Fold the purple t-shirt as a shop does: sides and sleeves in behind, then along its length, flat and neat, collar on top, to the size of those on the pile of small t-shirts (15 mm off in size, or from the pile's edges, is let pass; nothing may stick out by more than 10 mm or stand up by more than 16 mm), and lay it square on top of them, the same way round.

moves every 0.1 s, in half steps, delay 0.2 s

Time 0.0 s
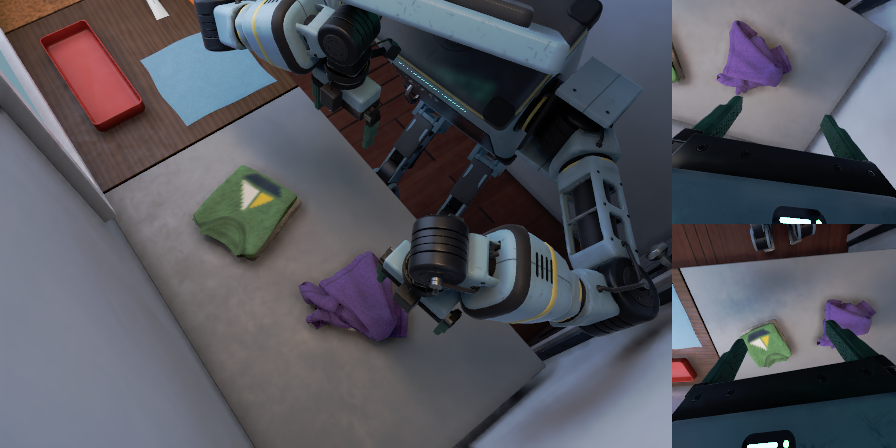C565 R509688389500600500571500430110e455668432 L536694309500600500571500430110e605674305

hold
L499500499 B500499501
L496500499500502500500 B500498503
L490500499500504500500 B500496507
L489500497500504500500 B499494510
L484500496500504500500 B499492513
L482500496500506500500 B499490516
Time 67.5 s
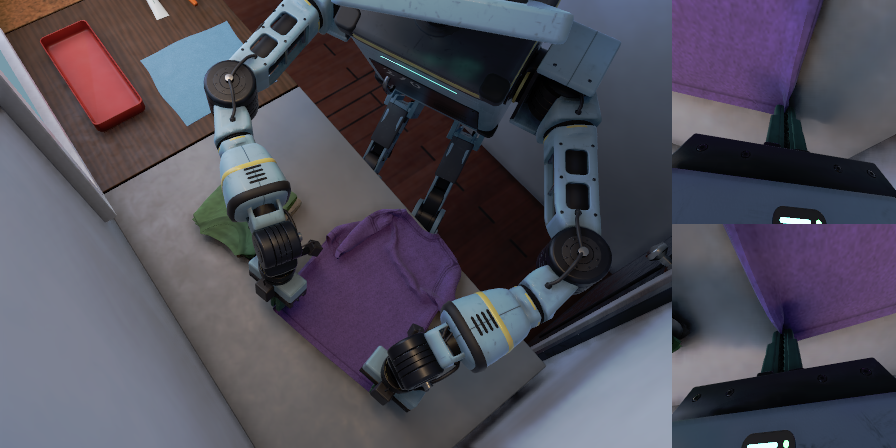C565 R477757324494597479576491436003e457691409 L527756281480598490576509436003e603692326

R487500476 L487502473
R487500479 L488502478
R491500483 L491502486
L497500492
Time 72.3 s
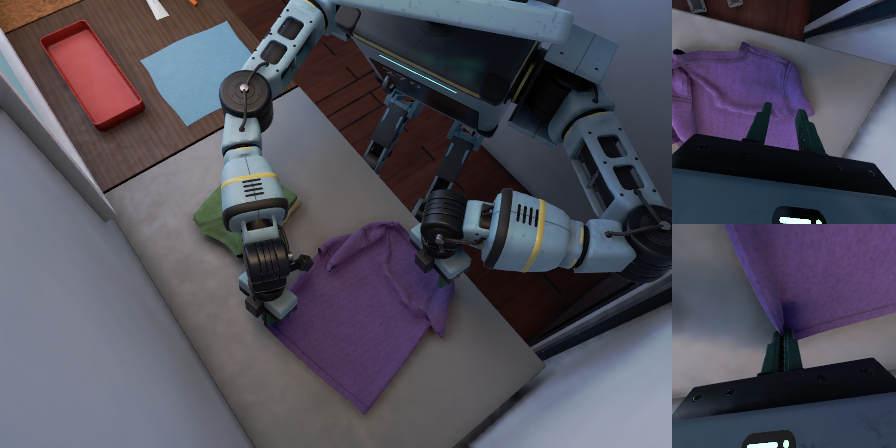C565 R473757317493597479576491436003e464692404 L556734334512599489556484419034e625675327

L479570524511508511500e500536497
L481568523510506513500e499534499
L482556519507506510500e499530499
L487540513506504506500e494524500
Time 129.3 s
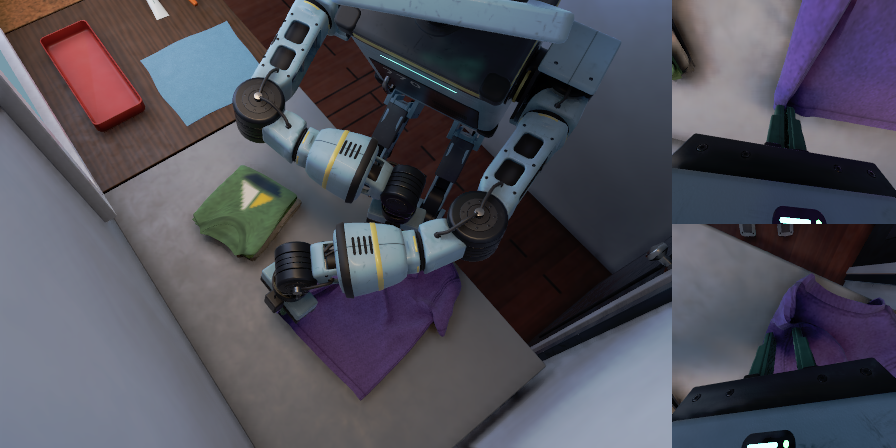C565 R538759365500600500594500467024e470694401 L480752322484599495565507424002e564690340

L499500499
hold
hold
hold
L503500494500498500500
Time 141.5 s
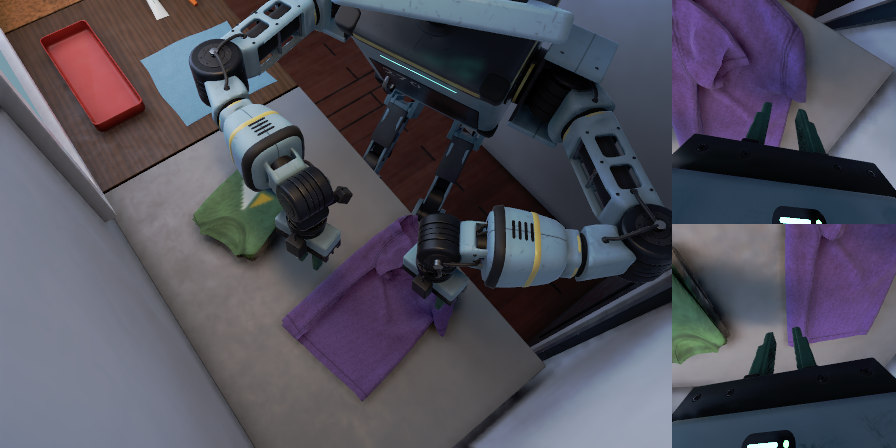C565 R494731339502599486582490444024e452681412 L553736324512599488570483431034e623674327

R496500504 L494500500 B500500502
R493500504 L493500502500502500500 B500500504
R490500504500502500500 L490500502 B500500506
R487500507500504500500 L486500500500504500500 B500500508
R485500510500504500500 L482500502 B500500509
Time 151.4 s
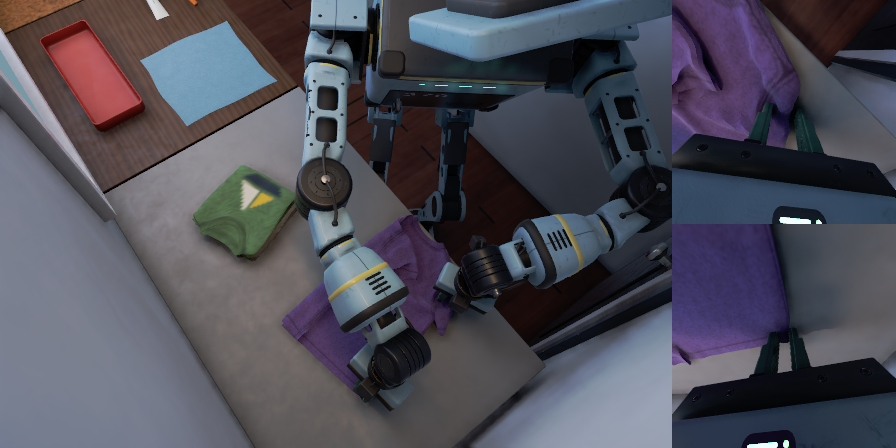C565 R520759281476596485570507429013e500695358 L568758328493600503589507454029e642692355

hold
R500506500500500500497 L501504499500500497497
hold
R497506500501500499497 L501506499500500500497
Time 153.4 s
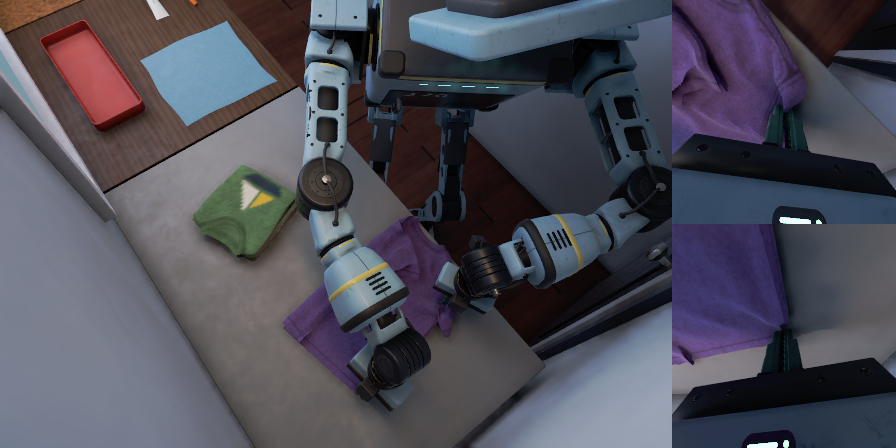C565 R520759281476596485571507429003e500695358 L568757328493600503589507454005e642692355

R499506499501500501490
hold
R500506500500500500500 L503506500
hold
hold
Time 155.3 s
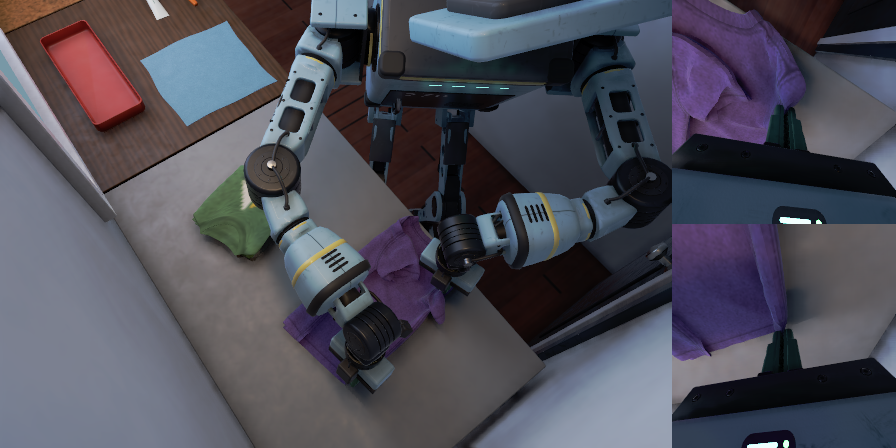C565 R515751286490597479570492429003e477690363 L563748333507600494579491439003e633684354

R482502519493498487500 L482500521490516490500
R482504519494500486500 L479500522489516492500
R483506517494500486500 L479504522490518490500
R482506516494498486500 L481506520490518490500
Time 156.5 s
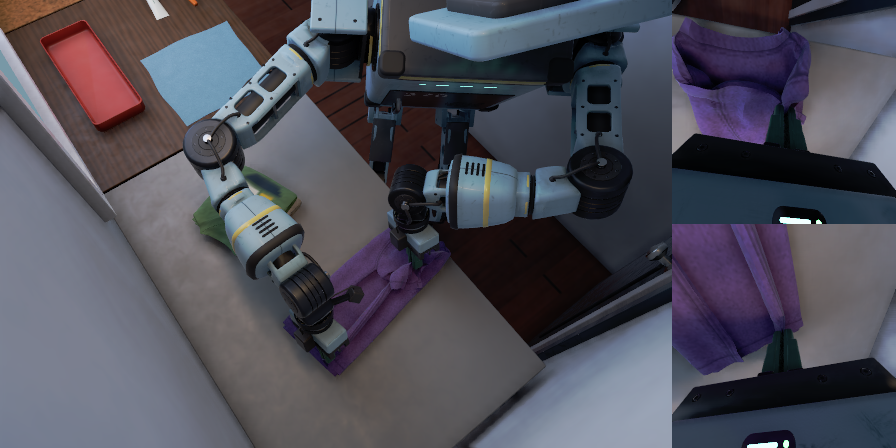C565 R503754298518593467565464434002e450696380 L550751346519593468548463420003e613679356

hold
hold
hold
R500500500500500500514 L500500500500500500517
hold
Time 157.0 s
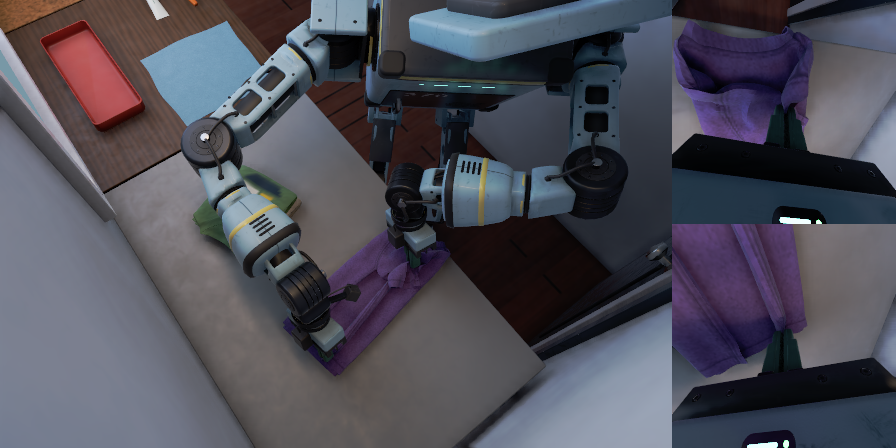C565 R503755298518592466565463434002e449697380 L549751347519593467546462420003e612680356

hold
hold
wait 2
R501500499507500507500 L501502499509500506500
R503502497514498514500 L503502497517500511500
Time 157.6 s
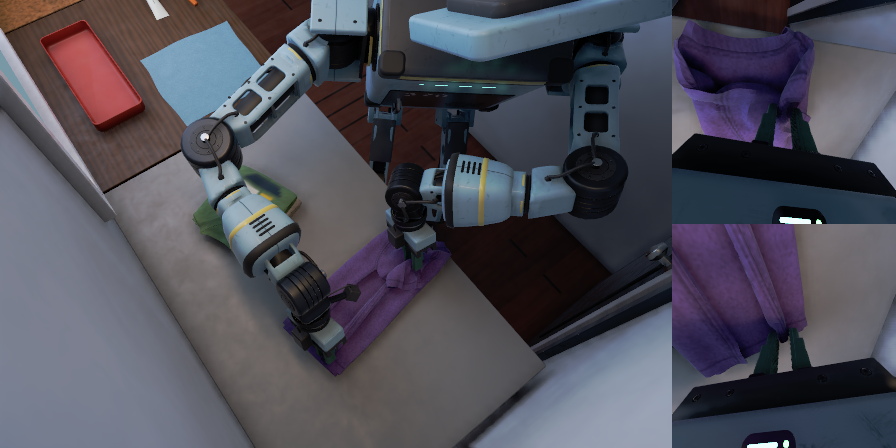C565 R503755298519592466565463434016e449697380 L549751347519593468546462420020e612680356

R506504497516498515500 L504504496521500512500
R501504499516500515500 L501504499520500511500
R497502500517500517500 L496502501519500512500
R497502503517500517500 L497502503519500512500
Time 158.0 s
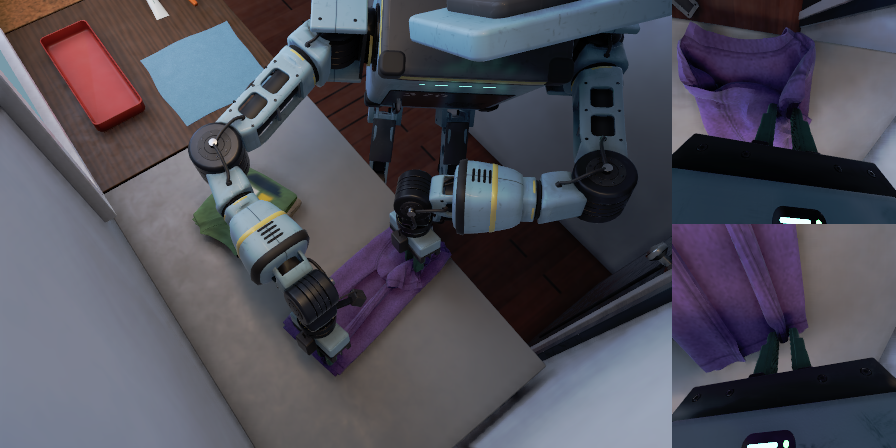C565 R503755298511596474568474432016e454695376 L550752347513596477548474416020e617682355

R499504504517500517500 L497502503521500512500e523512497
R496502504514500517500 L494504503521500512500
R493504507513500515500 L493502504520500511500
R492504509514500514500 L490504507520500511500
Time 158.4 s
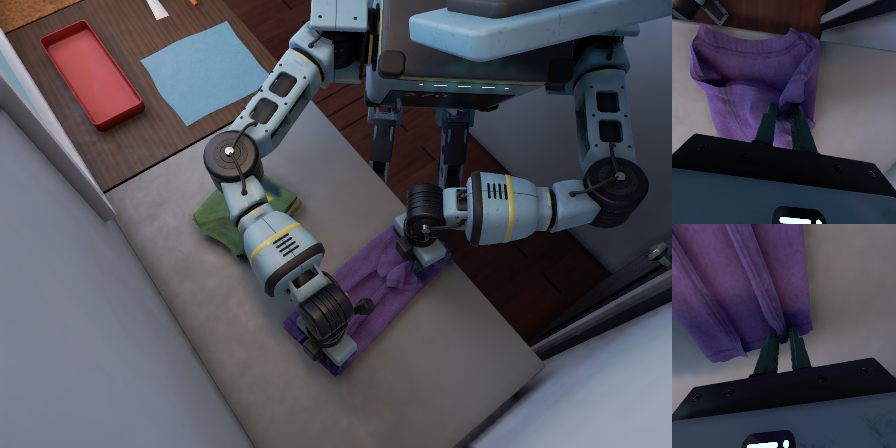C565 R503756298499599487570491430016e461694371 L549752347504600492550491414020e622685354

R489504511513500513500 L486504512521500512500
R486502514511500511500 L485504513520500511500
R483500514510500510497 L485502513516500510500
R485500516507500507500 L483500514510500507500
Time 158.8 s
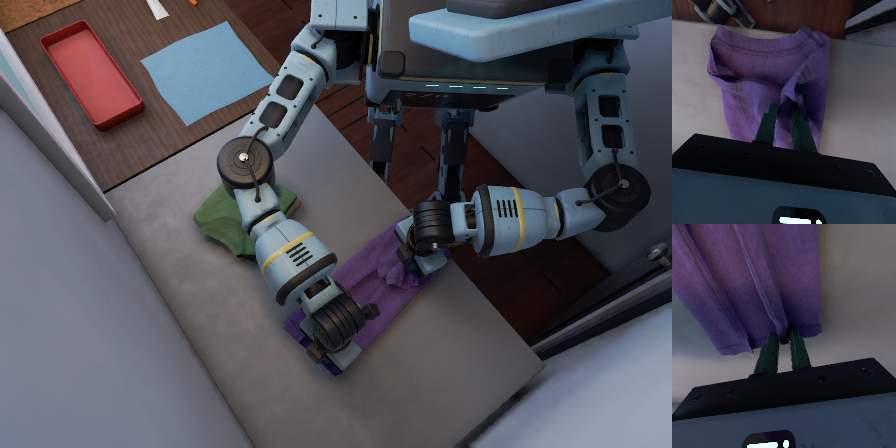C565 R501757300489599497571506429016e467693367 L547753349495600508550509414020e625690354

R483500517 L482498513507500504500
R482500519501500501500 L480496514506500503500
R487500513501500501500 L487498510
R496500504 L496500504
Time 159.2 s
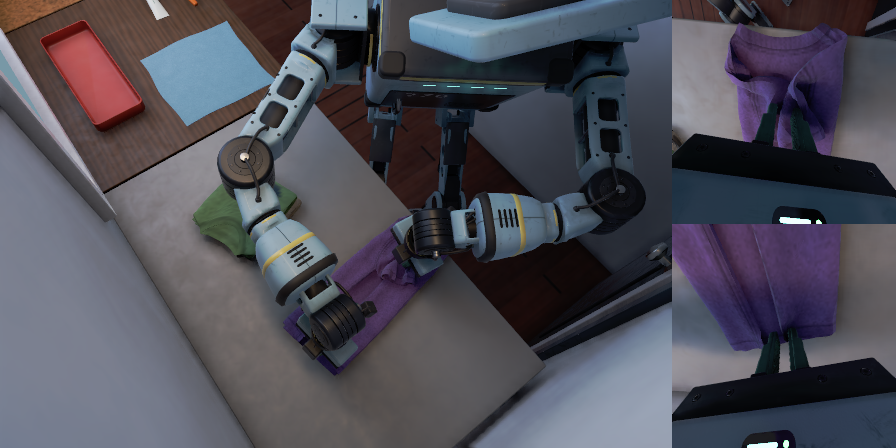C565 R497757304484599502570513430013e466692368 L543753352490598517549519415020e624693355

hold
R501500499500500500503
hold
R500500500
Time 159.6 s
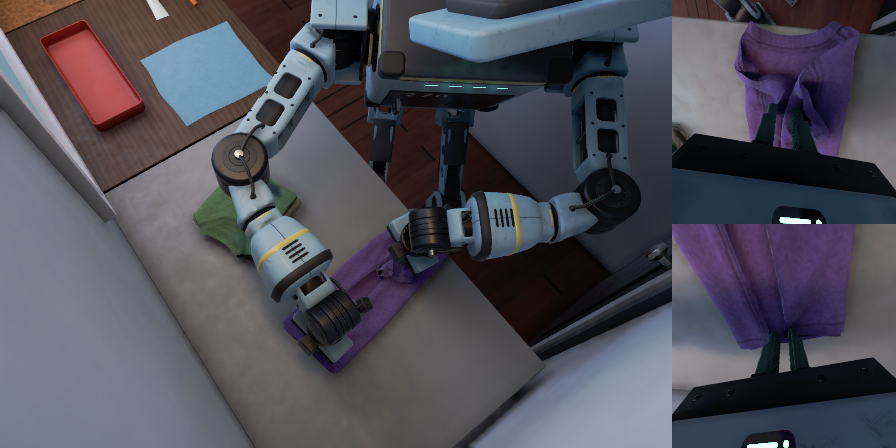C565 R496757305483599502570514430013e464692369 L542753353490598518549521415020e623694355

hold
R497490503499500499500 L497490503499500499500
R494472506497500497500 L493472507496500499500
R493450510494500494500 L493452507490498496500
R497432514494500492500 L497440500486494492500e486446500
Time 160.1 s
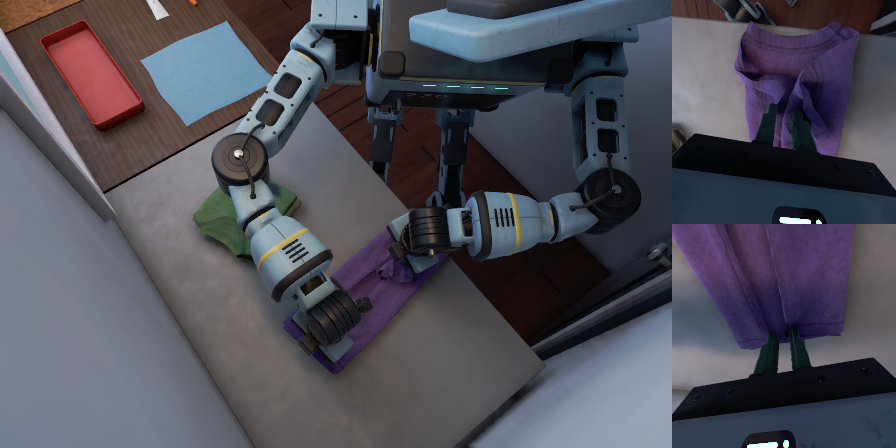C565 R496756305483599502570514430016e463692369 L542753353490598518549521415020e623693355

R507422521493500490500 L501434496486492489500e484440502
R517422528493500490500e469464523 L504436493486490489500e486446503
R520436531494500492500 L506448491486492492500e490452504
R522448524496500493500 L506460491489494495500e493462504
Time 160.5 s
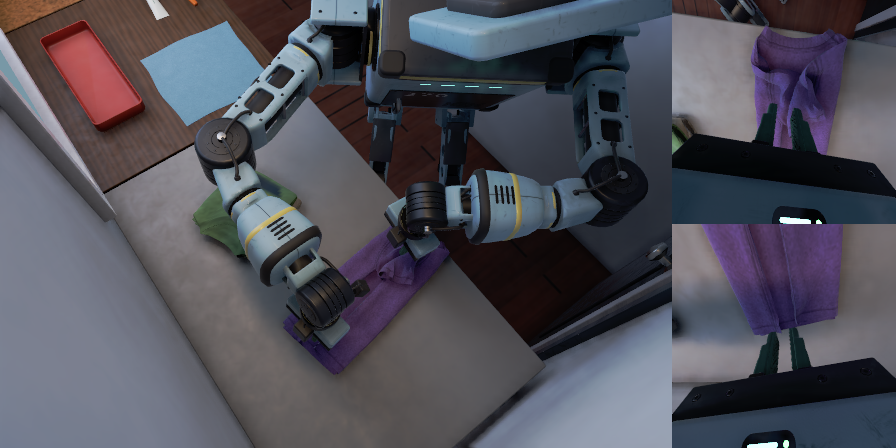C565 R495742308489599497571506429016e457686373 L541740354495600508553510416020e620683355

R516472515 L506480494494496494500e497480503
R507488504 L503492497e499492501
Le500500500
hold
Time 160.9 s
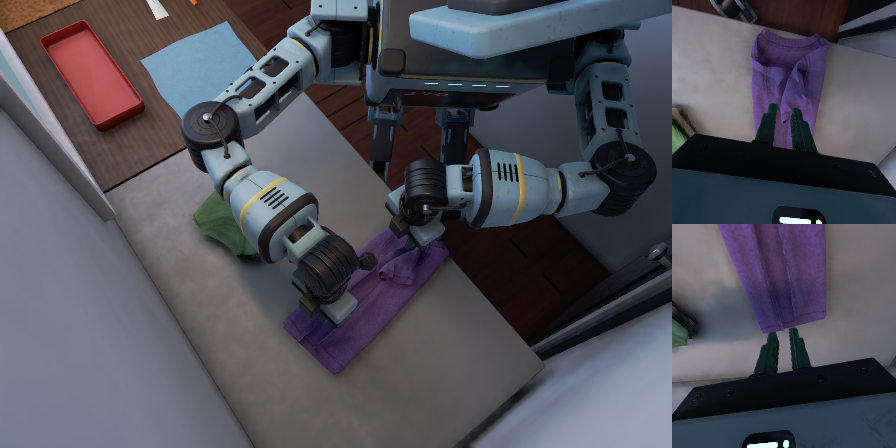C565 R500731313494600493571500429016e453681376 L542731352500600500557500418020e619675356

R499500501500500500540
R503514500499500501540 L503512489504494504500
R508544500499500501535 L508536474509484508500
R513564501497500503500 L514554466513478513500
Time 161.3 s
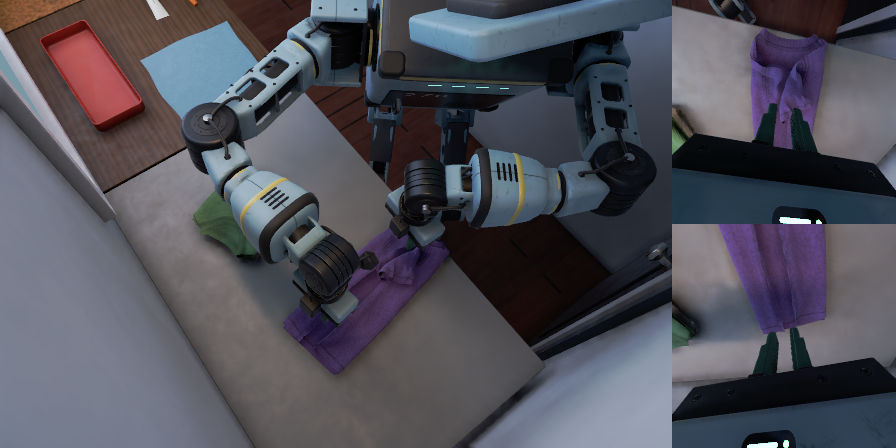C565 R500731314494600494571500429025e453681376 L542731352500600500557500418020e619675356

R513566501 L514556463513478513500
R514562503497500503500 L514554463513478513500
R511562503497500503500 L512554464513478513500
R510548501497500503500 L509540473510482510500
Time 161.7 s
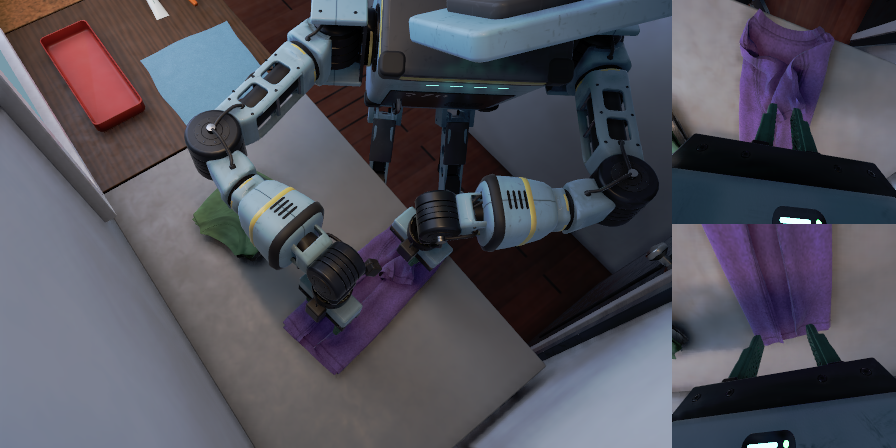C565 R502742314492599492571500429060e454686375 L544741345492599508568511427020e625684354

L504518487
R500502500
hold
hold
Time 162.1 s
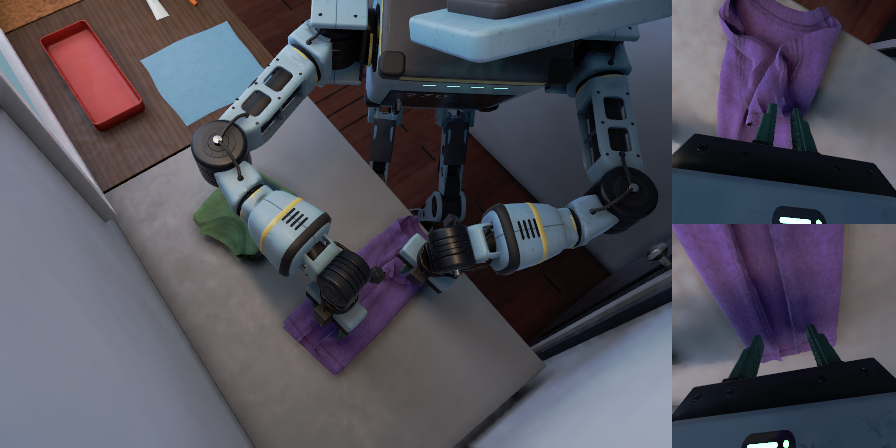C565 R504752314490599491571500429060e455690374 L546749340484598513575521437020e629691354

R500508500 L501506499
R500518500 L504514499
R500526500 L506522500
R500528500 L507524501
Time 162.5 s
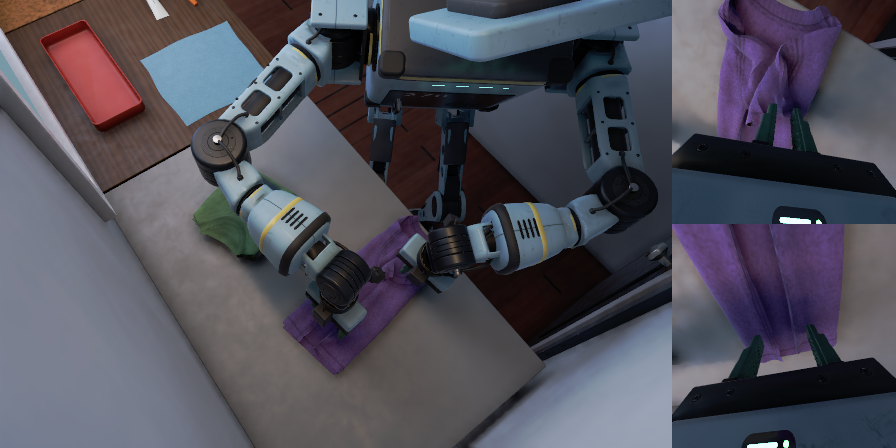C565 R504752314490599490571500429060e455691375 L546749340484598513575521437020e629692354

R500522500 L506516500
L503506500
hold
hold
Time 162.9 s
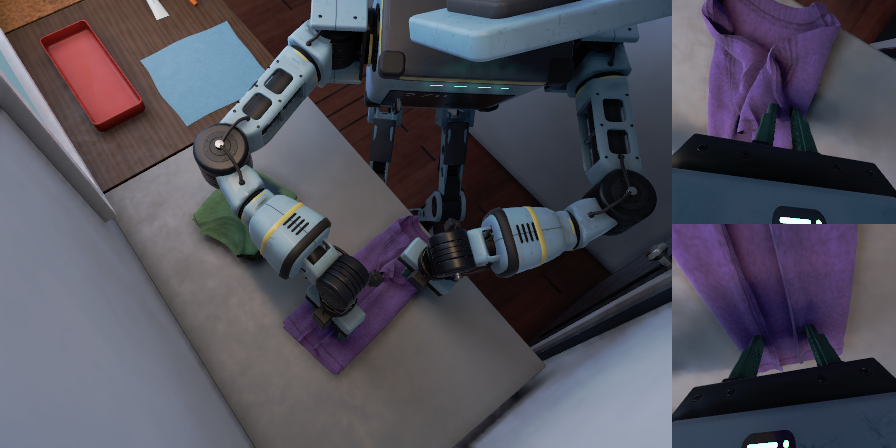C565 R504757314490599491571500429060e455693374 L547753340484598513575521437020e630694354

L500500500500500500496
hold
L500500500500500500496
hold
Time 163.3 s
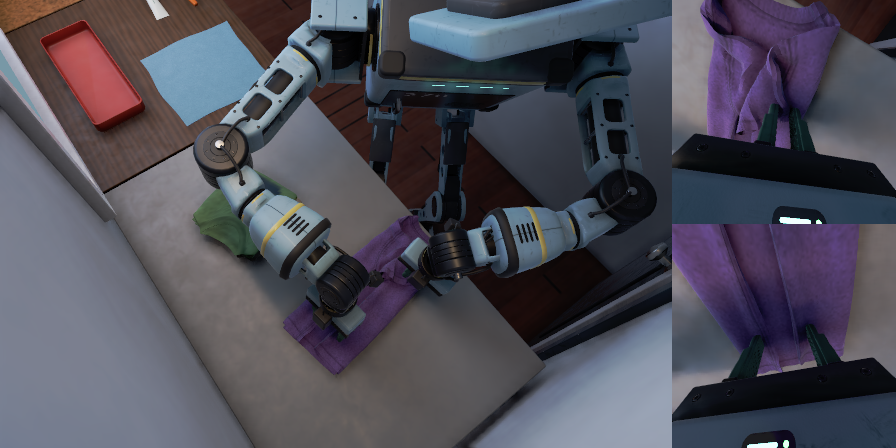C565 R504758314490599490571500429060e455693374 L547754340484598513575521437016e630694355

L500500500500500500497
hold
L500500500500500500497
hold
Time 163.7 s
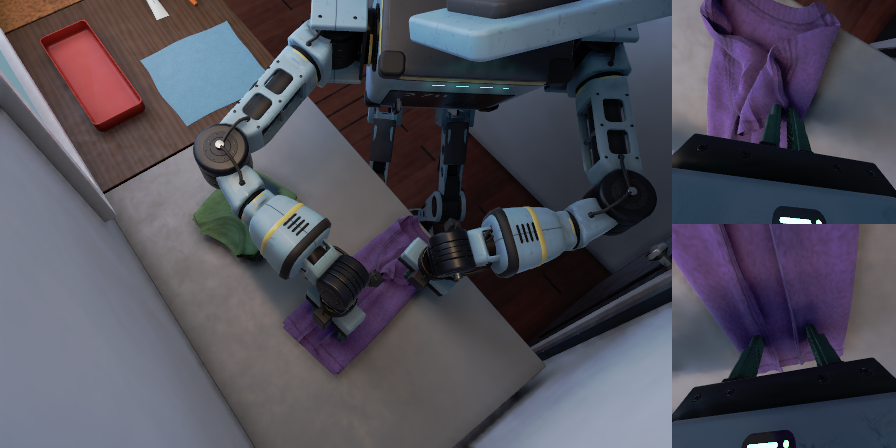C565 R504758314490599490571500429060e455693374 L548754340484598513575521437010e630694355

L500500500500500500497
hold
hold
hold
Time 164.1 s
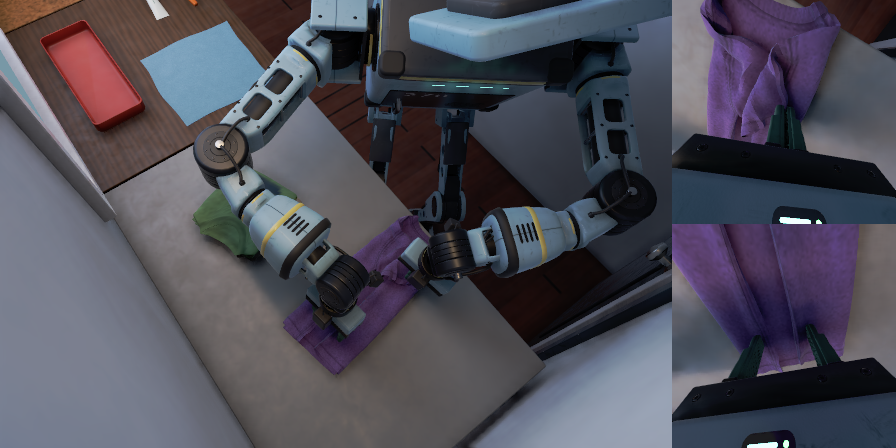C565 R504758314490599490571500429060e455693375 L547754340484598513575521437002e630694355

R500502500 L499492501499502499500
L497482503496504496506e490478499
R500504500 L493474507491508492500
L489470511491510489500
L486474517490510487500
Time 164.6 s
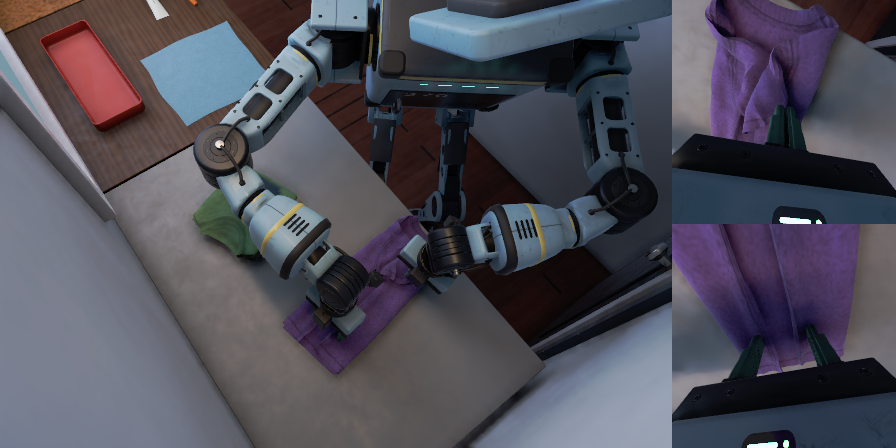C565 R504758314490599490571500429060e455693375 L547751340486598511574518435002e629692354

L485478519486512486500
R500502500 L482482521484514485500
L481484526484514485500
L481492526483516486500
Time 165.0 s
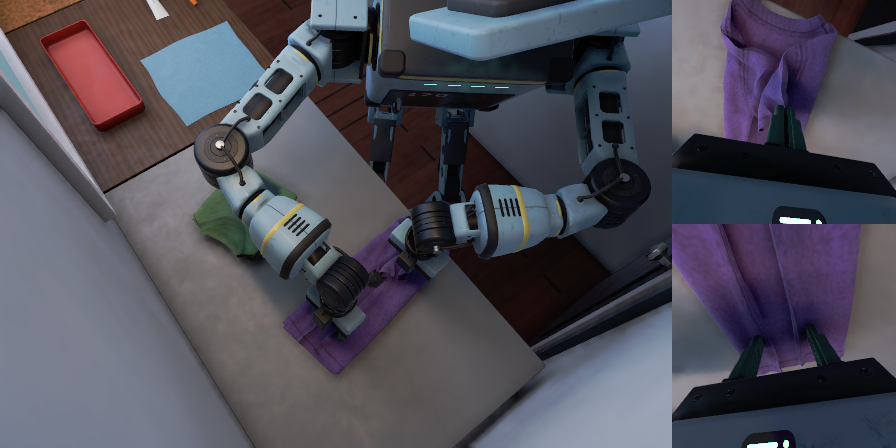C565 R504758314490599491571500429060e456693374 L544746344497600503569504428002e623686355

L481498526484516488500
L481506526483514486500
L482514527481514488500
L483518523483514489500
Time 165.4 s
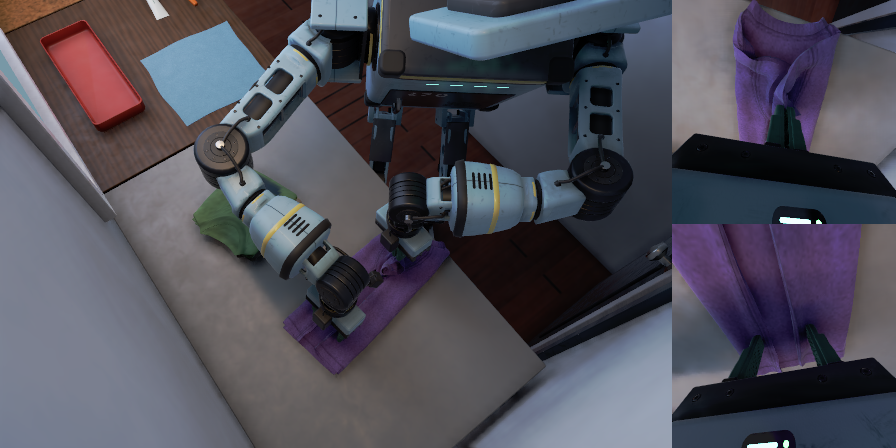C565 R504759314490599491571500429060e456693375 L540744350507599490560488421002e614681356

L488520519483514489500
L490518516486510492500
L493516510491508494500
L496510504
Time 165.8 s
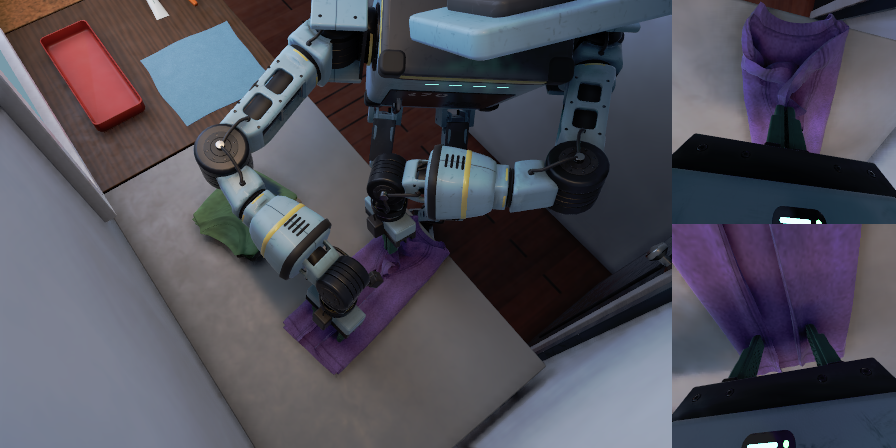C565 R504759314490599491571500429060e456693375 L537749355514596476550472418002e604680359

hold
L500500500
hold
L499502501
L493508504509500506500
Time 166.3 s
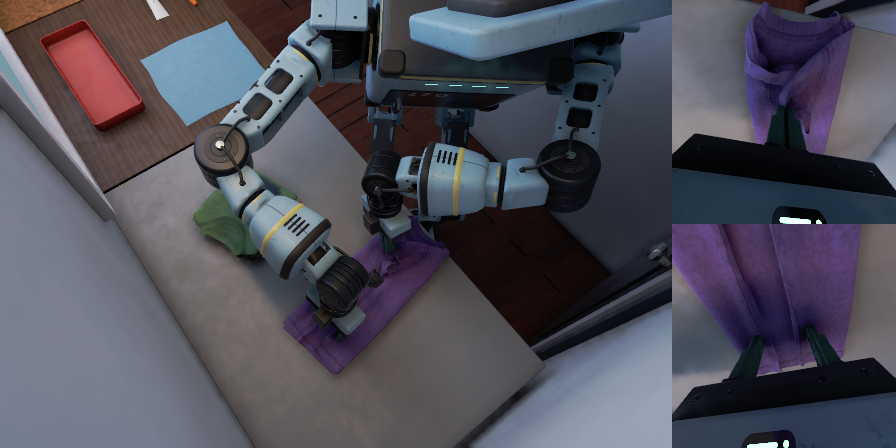C565 R504759314490599490571500429060e456693375 L536750355515595473547469417002e602680360

L490514507519500510500
L493510504514500508500
hold
hold
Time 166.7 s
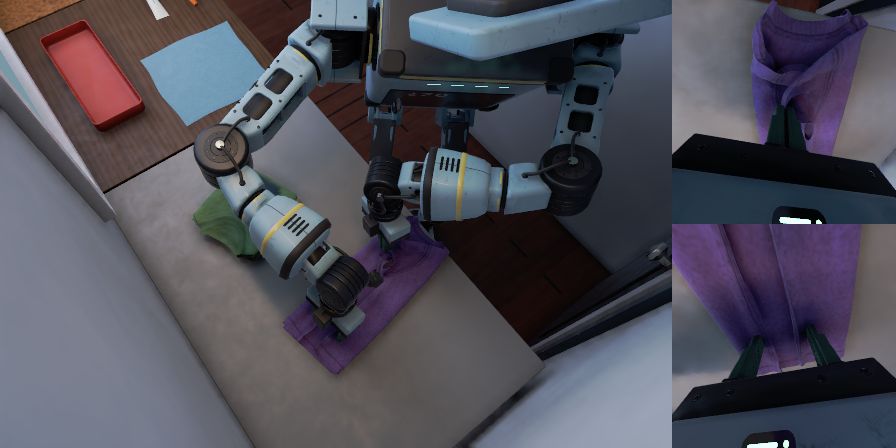C565 R504759314490599490571500429060e456693375 L535752356511598481549478415002e603683359

hold
hold
L500500500500500500515
L500500500500500500514
hold
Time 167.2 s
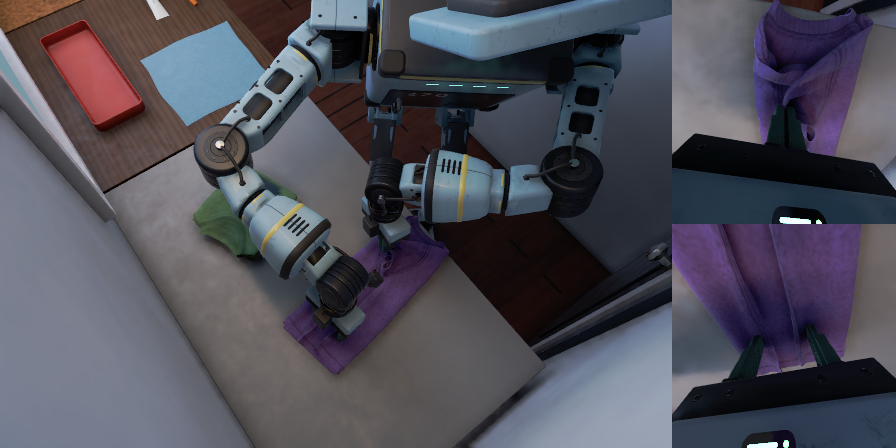C565 R504759314490599490571500429060e456693375 L534752357510598482549479415002e604684359

hold
hold
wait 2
L500500500506498503500
L499502501511496505500
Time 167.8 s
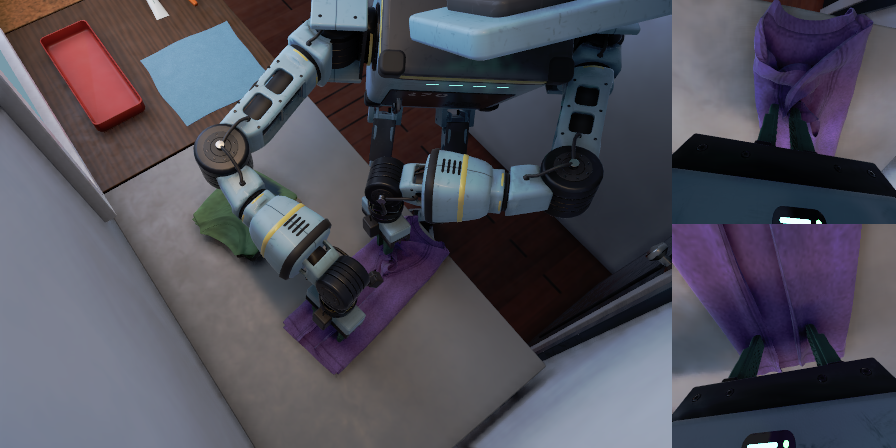C565 R504759314490599490571500429060e456693375 L534752357510598482549479415016e604684359

L499504501516492510500
L497506503520490514500
L496506504523492514500
L497506506523490514500
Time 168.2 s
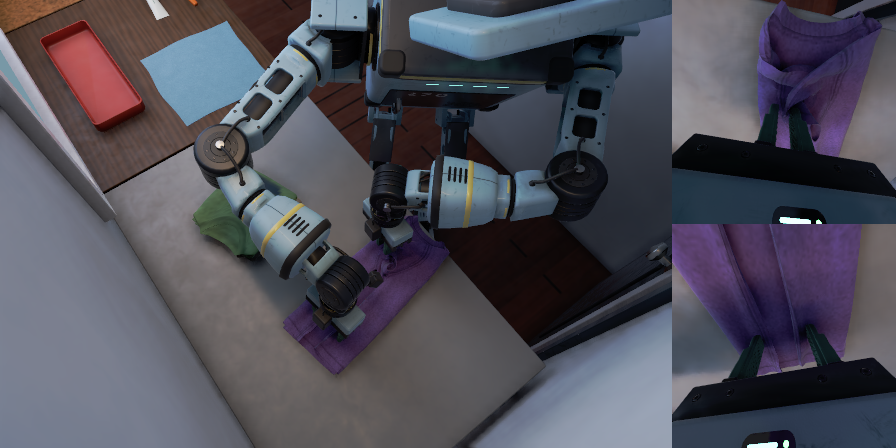C565 R504759314490599490571500429060e456693375 L534753357505599491553490416016e606686358

L492504511514484511500
L493504518504478507500
L500504525493480504500
L513504524486484503500
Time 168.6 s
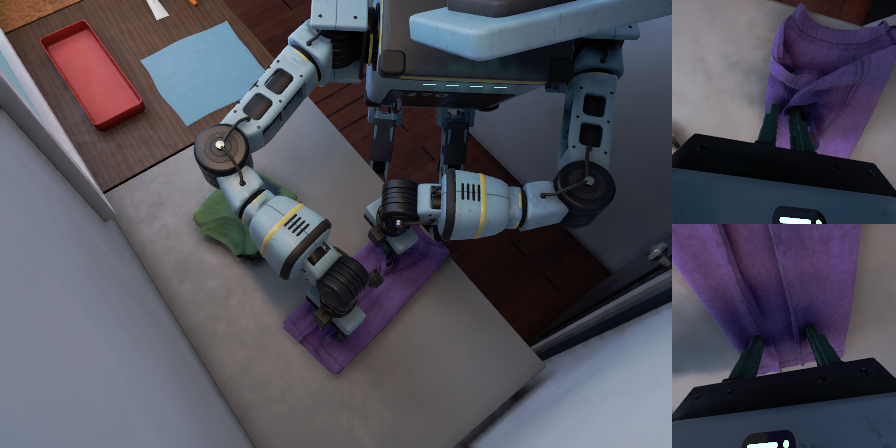C565 R504759314490599491571500429060e456693375 L533754359496600504562506421016e611691357

L520502522486488503500
L523502522489492503500
L524502524493496504500
L524502524494500506500
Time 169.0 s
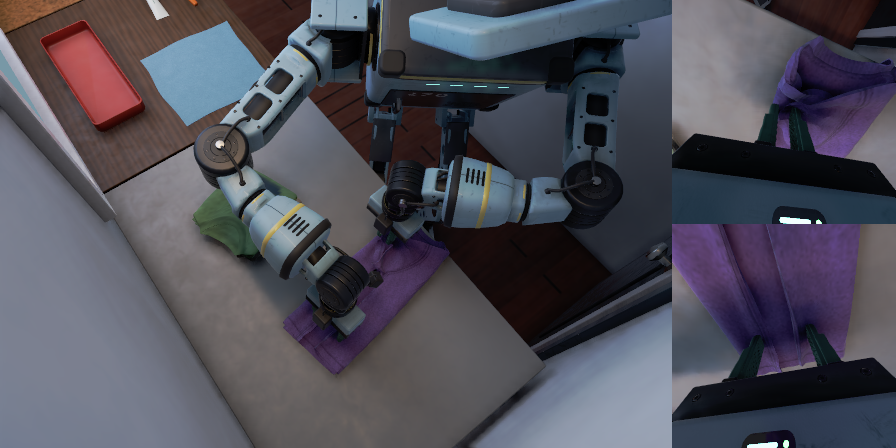C565 R504759314490599490571500429060e456693375 L536754364493600494570501429016e614690356

L523502525496500504500
L522502524
L522504524
L524504524e513496498
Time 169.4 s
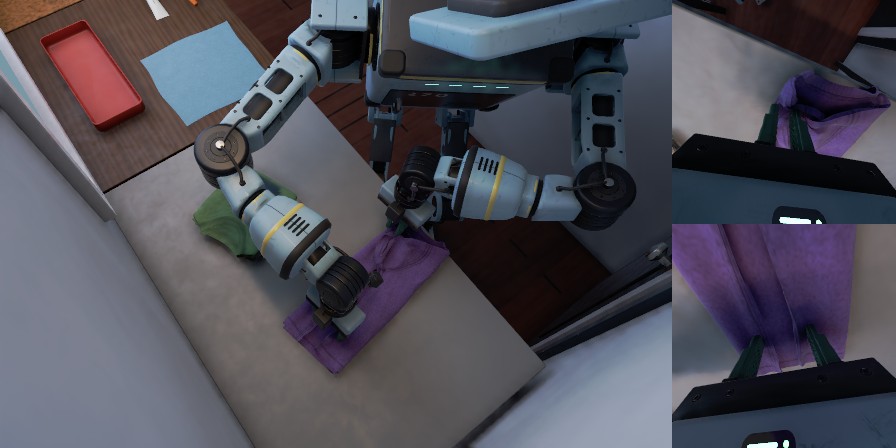C565 R504759314490599491571500429060e456693375 L541755369490599490571500429016e619690355

L520502519500500500500e510492498
L512500514
L506500508
hold
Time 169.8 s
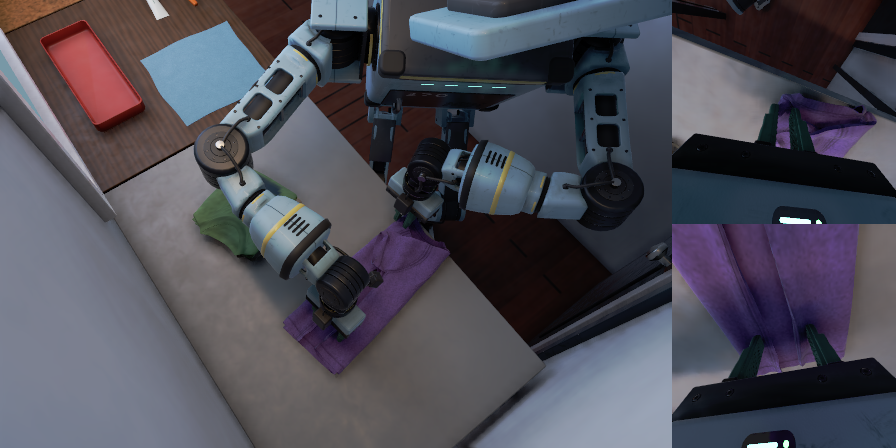C565 R504759314490599491571500429060e456693375 L545755374490599490571500429016e622689355

hold
hold
L503482500501500499500
L507462498504502496500
L511450494506512494500
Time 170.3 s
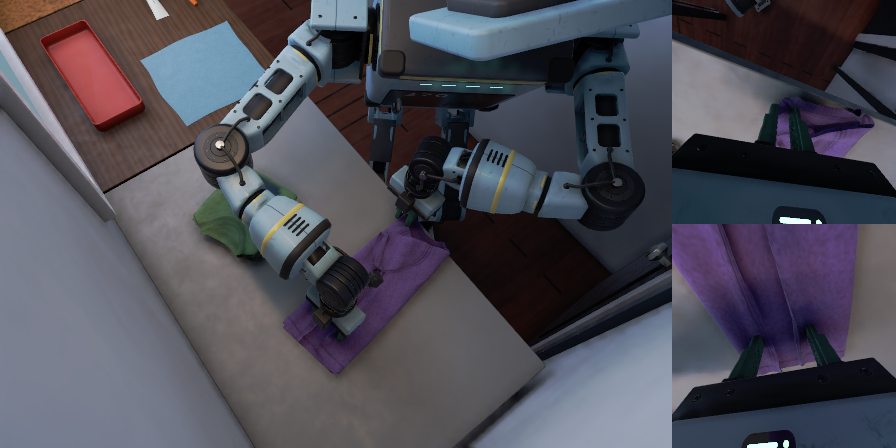C565 R504759314490599490571500429060e456693375 L546755375490599490571500429016e623689355

L510448487506524491500
L508448477504530493500
L507454467504532493500
L506462453504534493500
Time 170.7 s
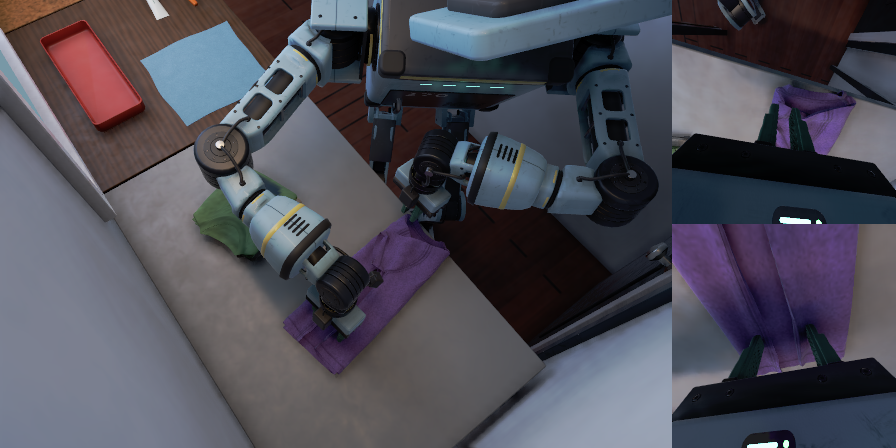C565 R504759314490599490571500429060e456693375 L548744373494600495562500421016e625684354

L503472448504534493500
L501484450503528494500
L499492460503520494500
L500498477
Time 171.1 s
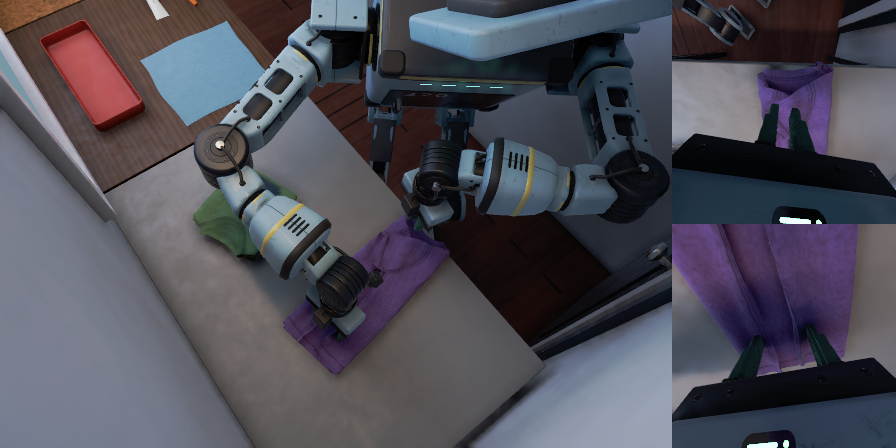C565 R504759314490599490571500429060e456693375 L549737363498600499540500409016e626680354

L501500493500504500500
hold
hold
R497490500499504496490 L497500492500506500516
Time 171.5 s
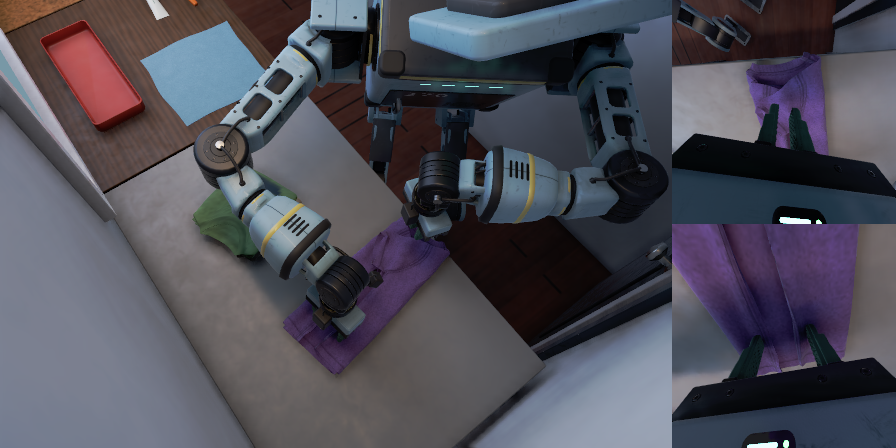C565 R504759314490599490571500429060e456693375 L549736359500600500534500406016e626680354

R494476503498510493490 L495500482500516500500
R490460504497516492490 L495498470500524500500e494496500
R487452504496520490482e476476519 L495498465499532499500e493494499
R487456504496522487500 L494496463499534499500e493496502
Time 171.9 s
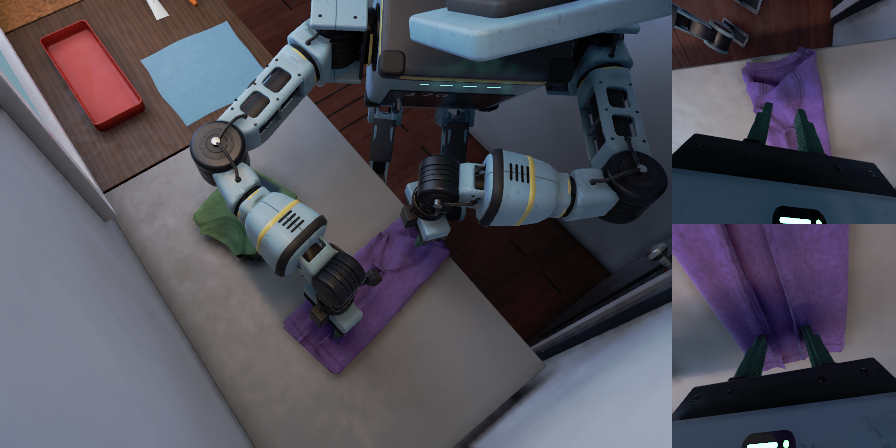C565 R503755315493599490567497426049e454693376 L548736356500600500526500403032e626680354

R487462504497522486500 L492498465500534500500
R487476507498526487500 L490502468499530501500
R487480504500530489500 L488500469497524503500
R489484506501532487500 L488498472500520503500
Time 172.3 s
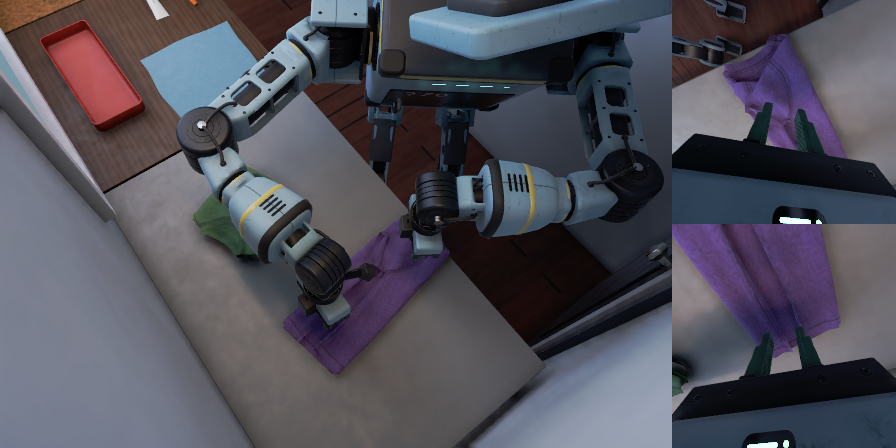C565 R500746316501599488553489416032e449689380 L547735349500600500501500400032e624679355

R487486504503532489500 L487498473500520503500
R489488506503532489500 L487500473499520504500
R489486506501534487500 L488500475499518504500
R489488506501534487500 L488500475500518503500
